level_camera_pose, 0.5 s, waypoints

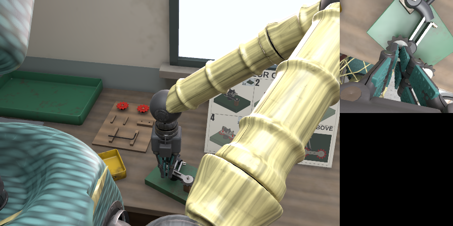R -15 802 746, -1 100 -1, 100 1 -8, 6. Camera 897, -1 62 78, 100 1 0
R496700436499600499600501492006

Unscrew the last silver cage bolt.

R496700437499600499600501493021
